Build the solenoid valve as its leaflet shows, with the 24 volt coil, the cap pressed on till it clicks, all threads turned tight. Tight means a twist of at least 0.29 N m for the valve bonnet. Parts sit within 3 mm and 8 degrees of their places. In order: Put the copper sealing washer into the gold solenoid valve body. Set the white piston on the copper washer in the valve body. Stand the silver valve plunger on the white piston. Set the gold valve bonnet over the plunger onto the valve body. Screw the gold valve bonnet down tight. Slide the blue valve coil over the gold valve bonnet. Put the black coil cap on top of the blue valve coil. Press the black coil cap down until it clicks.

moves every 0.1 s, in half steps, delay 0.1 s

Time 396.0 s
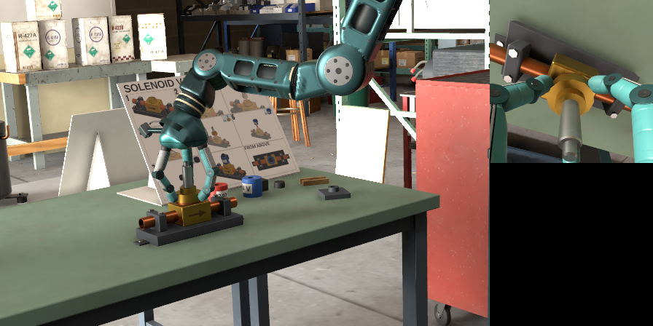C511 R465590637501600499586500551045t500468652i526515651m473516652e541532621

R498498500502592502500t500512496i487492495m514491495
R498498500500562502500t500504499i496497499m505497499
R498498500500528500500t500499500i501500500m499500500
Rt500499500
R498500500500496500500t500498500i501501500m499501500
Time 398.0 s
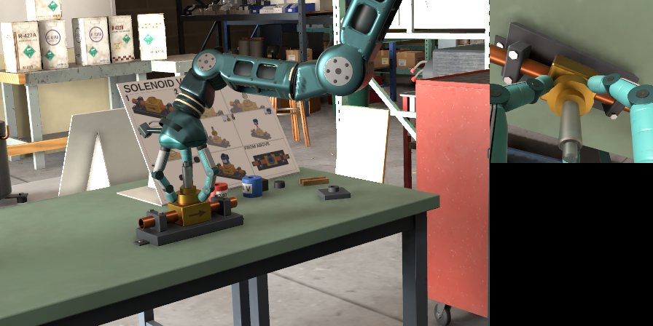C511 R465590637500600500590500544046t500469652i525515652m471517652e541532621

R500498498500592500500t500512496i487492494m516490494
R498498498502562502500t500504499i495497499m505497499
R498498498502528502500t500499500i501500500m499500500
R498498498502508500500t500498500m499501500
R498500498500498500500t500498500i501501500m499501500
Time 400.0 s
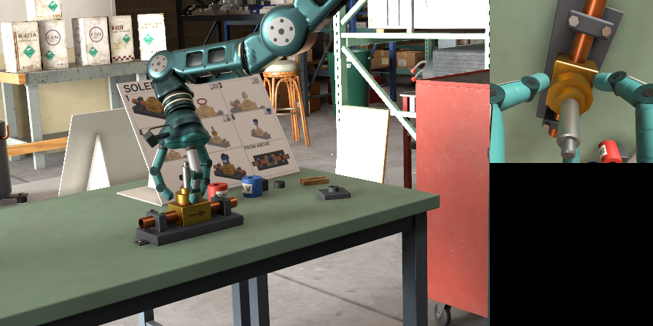C511 R465590637500600500459500591056t500464652i531518652m468519653e517514630

hold
R500500500500500500500t500502500i498499500m503498499
R498500500500498500500t500505500i496498500m505497499
R498500500500496500500i496498500m505497500
R500500500500502500500t500499500i496498500m504498500
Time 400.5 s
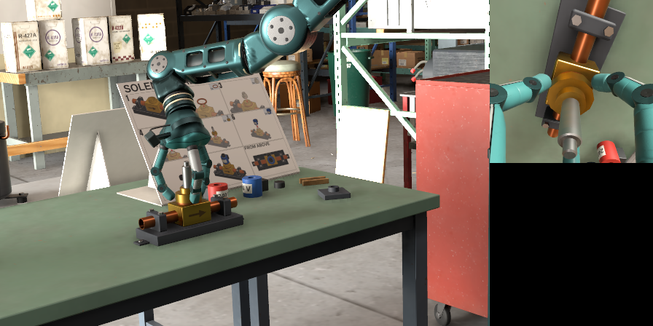C511 R465589637500600499458501591050t500466652i529517652m471517652e517514630

R500500500502536500500t500499500i499499500m499500500
R500502500502574500500t500509498i491495497m509495497
R502502498500594500500t500518495i481489492m520489492
R502500500498598500500t500522492i475486487m527485487
R502500500500598500500
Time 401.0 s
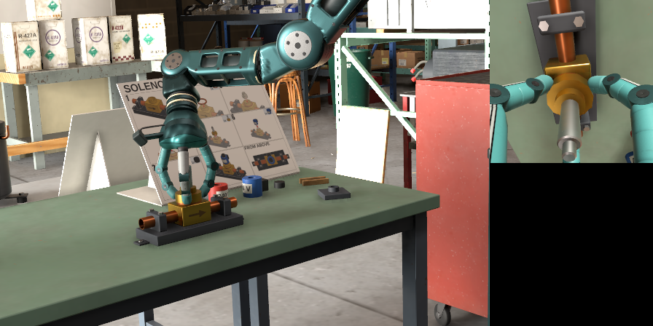C511 R465590637500600500507500600045t500469652i525515652m473516652e524521629

R500498498500598500500
R500498498500596502500
R500498498500592502500
R500498498502572502500
R498498498502550500500
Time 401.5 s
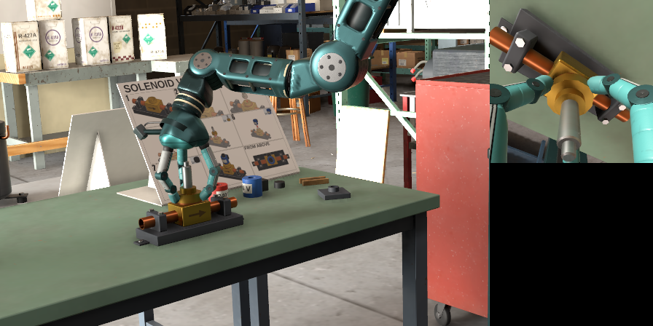C511 R465590637500600499574500567044t500469652i525514652m473516652e539531623

R498498498502538500500
R498498498500532500500
R498498498500520500500
hold
hold
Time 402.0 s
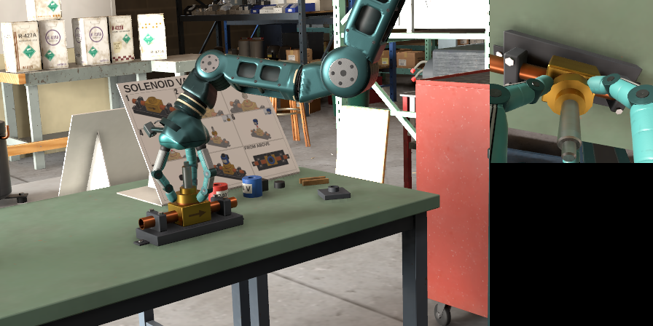C511 R465590637500600499592500539044t500469652i525514652m473516652e543533620

R498498498502502500500
R498498498502504500500
R498498498502514500500
R498498498500524500500
R498498498500532500500
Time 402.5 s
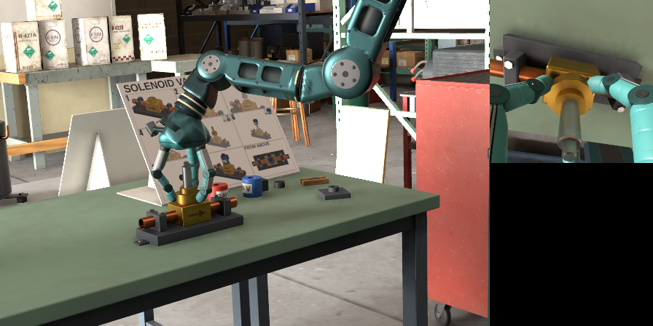C511 R465590637500600500595500531044t500469652i525514652m473516652e544533620

R496498497500534500500
R496498497502534500500
R496498497502532500500
R496498497500522500500
hold
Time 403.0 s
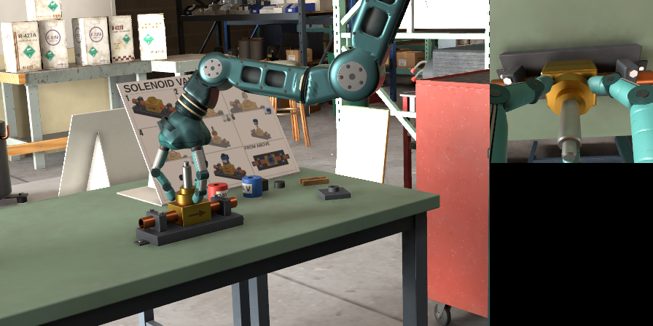C511 R465590637500600500600500506044t500469652i525514652m473516652e546534617

hold
Ri476487488m526487487
R500500498500500500500i476487488m526487487
Ri476487488m526487488
Rt500520492i476488488m525487488
Ri476488488m526487488
Rt500517493i479489490m522489490
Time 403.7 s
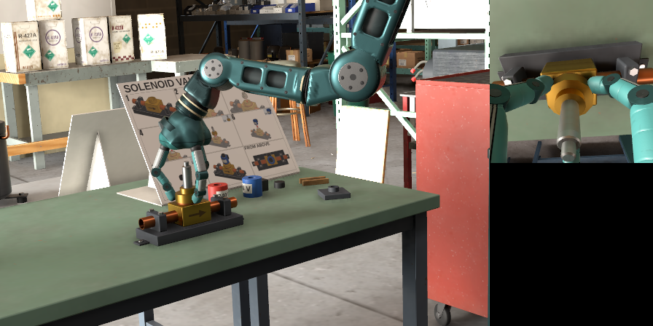C511 R465590637499600499600501503044t500469652i525514652m473516652e546535617

R498500498t500507498i491495497m510495497
R496498497502504498500t500499500i500500501m500500501
Rt500499500i501500500m499500500
Rt500498500i501500500m499501500
R500500500500470498500t500498500i500500499m499501499
R500500500500430498500t500497500i501501499m497501499
R500500502500404500500
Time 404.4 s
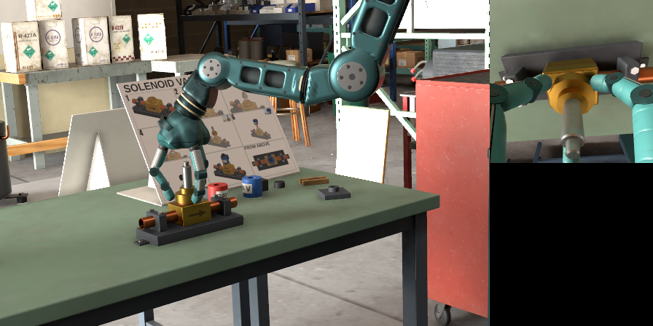C511 R465590637500600500600500508050t500466652i529517653m471517652e545534617

R498500502500398500500
R498500502498396500500
R498500500498400500500i502501500
R500500500498430502500t500499500
R500500500500468500500m500500501
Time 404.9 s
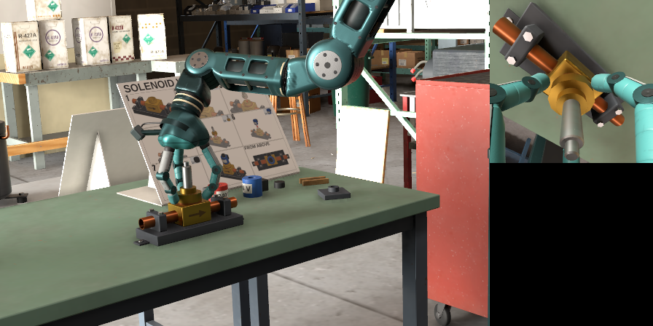C511 R465590637500600500565500576054t500464652i529517652m469518652e535529625

Ri501501501
hold
Rt500502500i499500500m501499500
R500500502498500500500t500505500i496497500m505497500
R500500502498498500500
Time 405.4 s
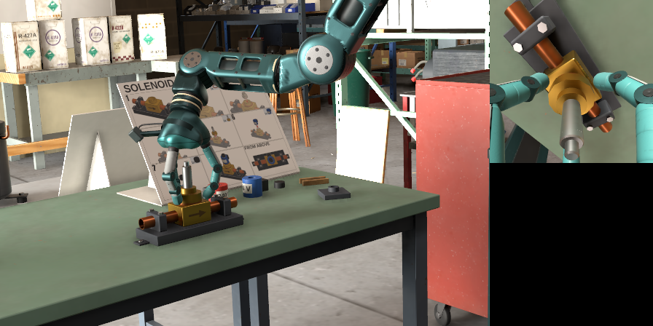C511 R465590637500600500546500589057t500463652i532518653m468518653e533527626

R500500500500498500500t500505500i496498500m505497500
R500498500t500502500i496497500m500500499
R500498500500512500500t500499500i496497500m500500499
R500500500500532500500t500507498i492495497m510494497
R500500500500546500500t500515494i483490492m520488492
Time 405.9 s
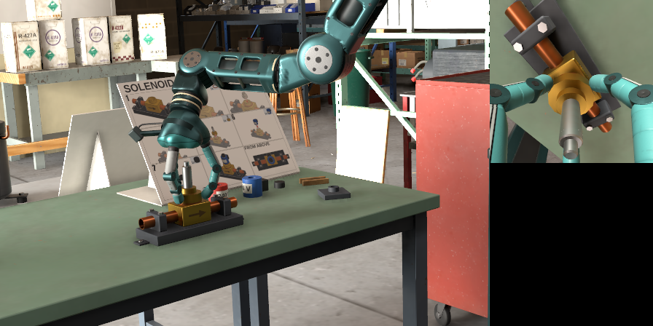C511 R465589637500600500547500588048t500468653i527516653m471517653e533527626

R502500498500548500500t500522491i475486486m528484486
R500500500500548500500
R500500500500550500500
R500498498502552500500
R500498498502552500500i476486488
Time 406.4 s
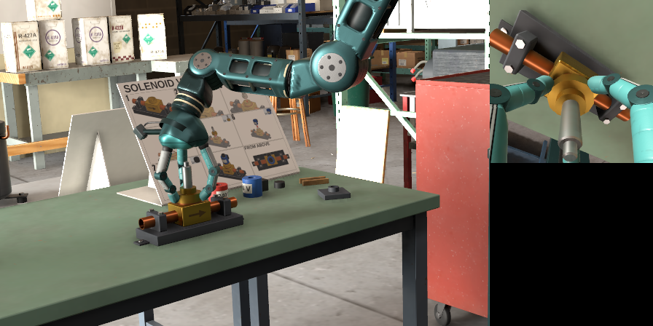C511 R465590637501600499578500563044t500469652i525515652m473516652e539531623

R500498498500552502500
R500498500500552502500
R500500500500550500500
R498500498500546500500
R500500498500542500500
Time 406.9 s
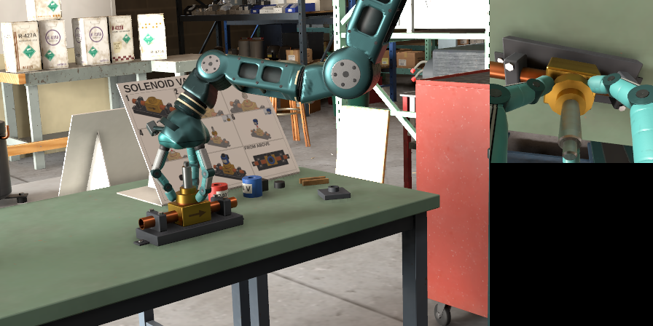C511 R465590637500600499595500531045t500470652i526515652m472516652e544534619

R500500498500538500500
R500500498500528500500
hold
hold
Rt500517494i479488490m523487490
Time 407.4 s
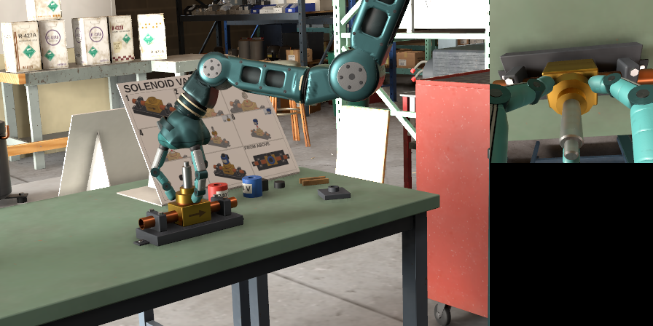C511 R465590637500600500600500504044t500470652i526515652m473516652e546535617

Rt500507498i491495497m510494497
Rt500499500i500500501m500500501
R500500500t500499500i501500500m499501500
Rt500499500i501500500m499501500
Rt500498499i501501499m499501499
R500500500t500496500i503502500m497502500
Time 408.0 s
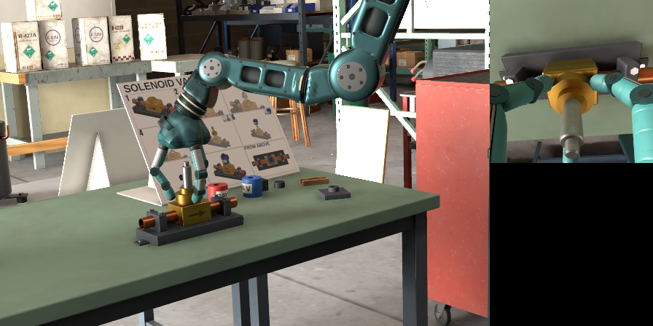C511 R465589637500600500600500503049t500468652i528516653m471517653e546534617

Rt500495500i505503499m496502499
Ri504502500m497502500
Ri502501500m499501500
hold
R500488500
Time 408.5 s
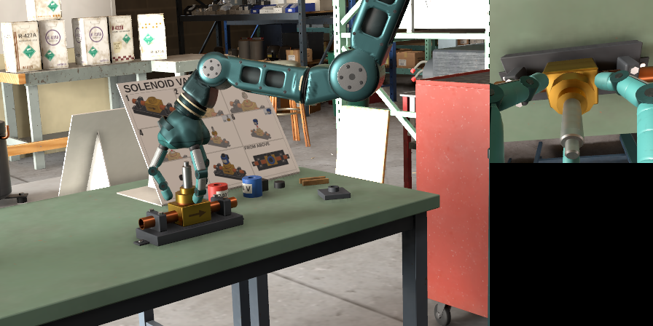C511 R465589637500600499600500502059t500463652i533519652m467519652e546535617

R500472500
R500448500
R500428502
R500416502
R501418504502502500500t500497500i502501500m498501500
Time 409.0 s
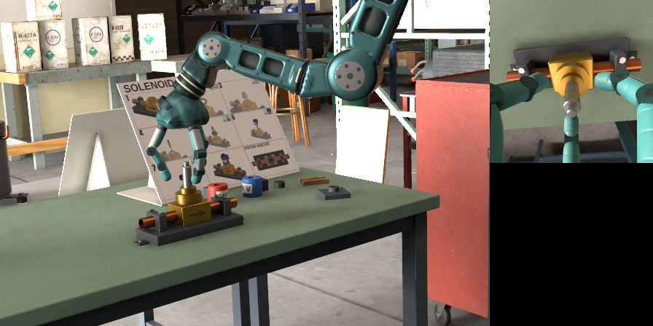C511 R465578637499600500600501502059t500463652i533519652m467519652e545534617

R508442513503504506500
R515470526506506513500
R525496542511508522500
R531508555514510528500
R535514559516512530500
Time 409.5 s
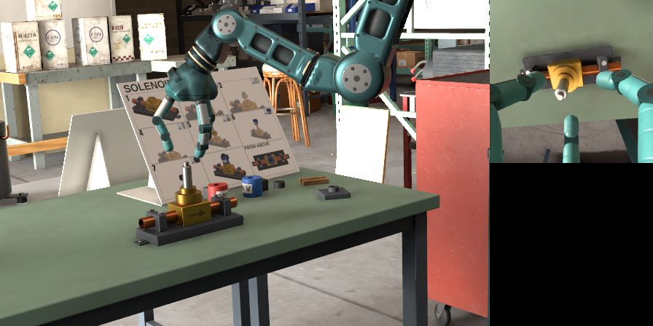C511 R467567642490599505600510498063t500460652i535520652m466520652e548535618

R533514559516514532500
R533514559518514533500
R533514559518514533500
R532514561516512530500
R532516561514512528500
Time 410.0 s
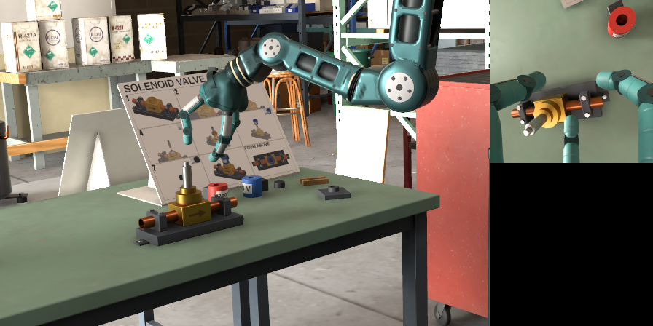C511 R476571659462590523591541490064t500460652i535520652m465520652e567540612

R532520561510514519500
R532522561505514511500
R528522562498514502500
R528524562491512493500
R526526564484512482500
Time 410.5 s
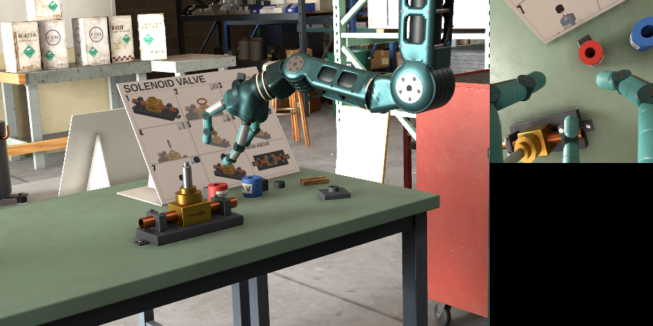C511 R484576675456584531584551481064t500460652i535520652m465520652e573540609

R528528564479512475500
R528530566477512473500
R528530564476512471500
R526530564476512471500
R526528564478512471500
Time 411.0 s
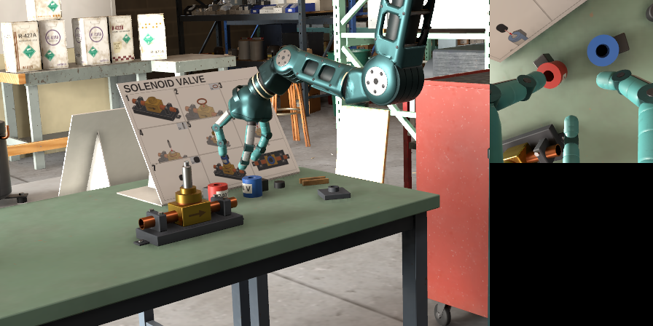C511 R491584691478596517590526465064t500460652i535520652m465520652e562538622

R526526560479510475500
R523524552481510477500
R517518539486508482500
R511512526492504487500
R506506513495502493500
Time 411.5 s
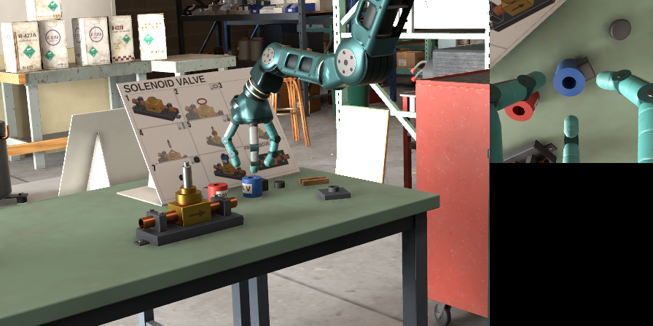C511 R497590703497600502590503456064t500460652i535520652m465520652e552531640

hold
hold
hold
R498512500
R498526500
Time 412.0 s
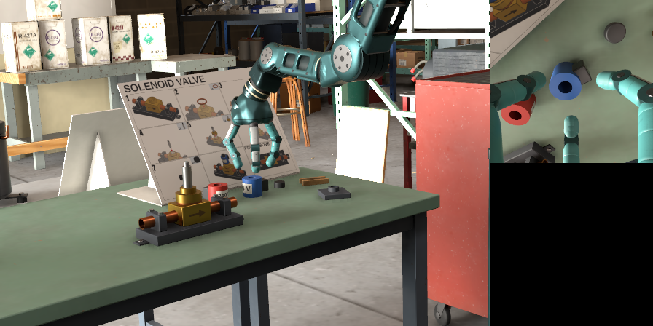C511 R498591705500600500589500455064t500460652i535520652m465520652e551529643

R498536500
R500538500
R500536500502500500500
R500530500t500502500i498499500m502499500
R500518500502498500500t500504500i496498500m504498500
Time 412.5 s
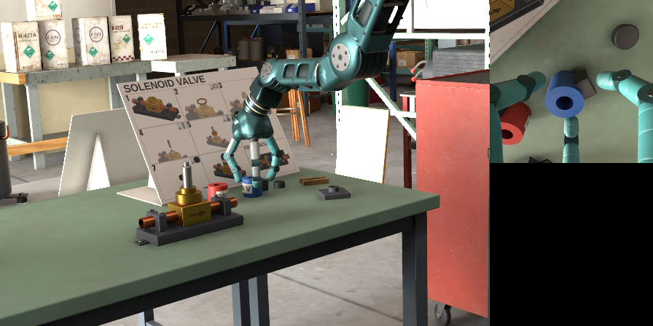C511 R498600705500600500589500455064t500460652i535520652m465520652e550528644

Ri496498500
Rt500504500i496498500m504498500
Rt500504500i496498500m504498500
R500500500500502500500i496498500
Rt500504500i499499500m504498500
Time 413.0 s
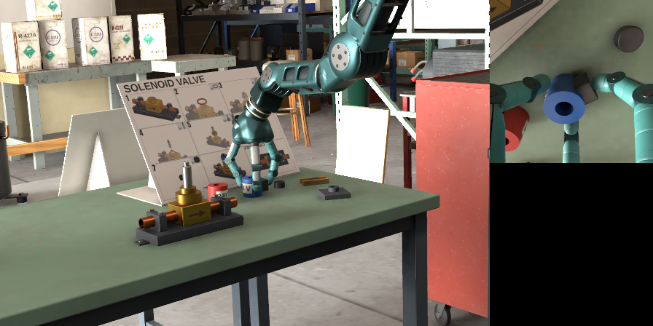C511 R498601705500600501589500455051t500466652i530517653m471517652e550528644

Rt500504501i501500500m499500501
Rm499500500
Rt500501500i496498499m503498499
Rt500504498i491495497m509495497
Rt500509496i486492495m514492495
R500500500498500502500t500510496i486492495m514492495
hold
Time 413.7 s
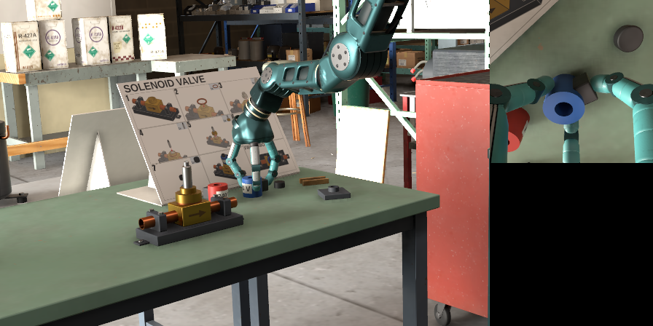C511 R498601705500600500589500455046t500470652i528516652m473516652e550528644

R498498500500500500500
hold
Rm513492495
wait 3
R502498500
hold
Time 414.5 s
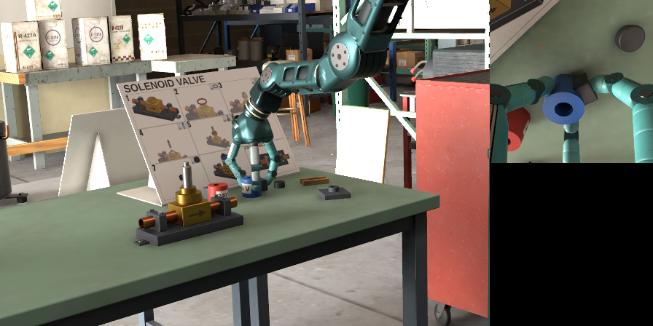C511 R498601705500600500589500455046t500470652i528516652m473516652e550528644

hold
hold
R500482500
R500464498m513491495
R498442498m513491495
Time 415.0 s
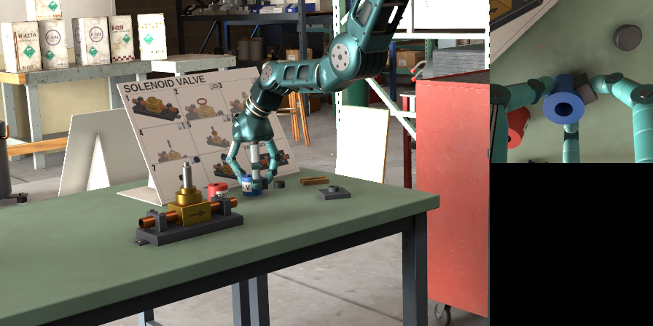C511 R498599705500600500589500455046t500470652i528516652m473516652e550528644

R499430496502496500500i487492495m513491495
R494430487505492505500m512491495
R491442477511486508500m512491495
R485452464517480510500i488492496m512491496
R481458457521474513500i488492496m512491496
